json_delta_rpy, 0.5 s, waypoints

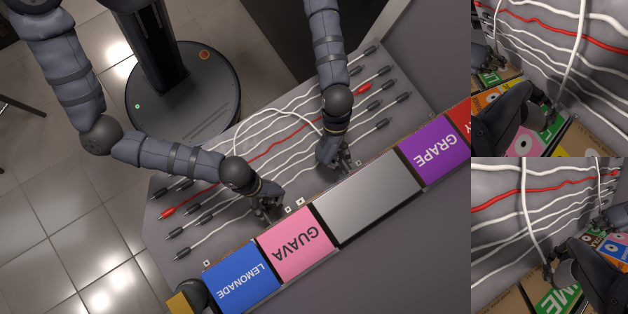R 646 -129 51, 64 -39 -66, 2 87 -50, 4, tips 14 33 123, 18 60 125, 6 45 63, -10 43 56, -22 42 51. L 678 126 50, 74 26 -61, 11 86 50, 4, tips 13 -33 124, 16 -60 125, 7 -45 63, -10 -43 56, -22 -42 51. Camera 638 -229 1117, -15 13 -98, 64 76 0

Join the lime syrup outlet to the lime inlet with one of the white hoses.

{"right": {"position": {"x": 5.6, "y": -1.1, "z": -0.8}, "rotation": {"roll": 0.1, "pitch": -0.1, "yaw": 0.0}, "grip": 0.00, "thumb": {"thumb_x": 0.1, "thumb_y": 11.3, "thumb_z": -4.1}, "index": {"index_x": 0.9, "index_y": -11.6, "index_z": -4.5}, "middle": {"middle_x": -0.1, "middle_y": -0.2, "middle_z": 0.7}, "ring": {"ring_x": -0.1, "ring_y": 0.3, "ring_z": -0.1}, "little": {"little_x": 0.8, "little_y": -0.8, "little_z": 0.6}}, "left": {"position": {"x": 4.8, "y": -0.5, "z": 0.0}, "rotation": {"roll": 0.0, "pitch": -0.2, "yaw": 0.0}, "grip": 0.00, "thumb": {"thumb_x": 0.6, "thumb_y": -12.1, "thumb_z": -4.0}, "index": {"index_x": 2.0, "index_y": 12.0, "index_z": -4.5}, "middle": {"middle_x": 0.0, "middle_y": 0.0, "middle_z": 0.2}, "ring": {"ring_x": -0.1, "ring_y": -0.3, "ring_z": -0.1}, "little": {"little_x": 0.4, "little_y": 0.0, "little_z": -0.1}}}
